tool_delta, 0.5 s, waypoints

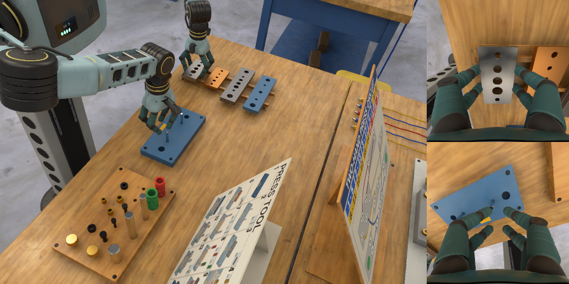R -102 711 694, 0 100 2, -75 1 -66, 17, tips 19 -17 131, 19 17 131, -19 16 131, -19 -16 131. L -7 770 1049, 0 100 0, 90 0 -43, 49, tips 19 32 130, 19 -33 131, -19 -33 131, -19 32 131. Camera 803, 5 74 67, 100 -7 0

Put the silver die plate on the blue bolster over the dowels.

R534624503499500455502t500499500i500502500m500502500r500498500 L498500486500500500485t500469489i500545479m500545479r500455479
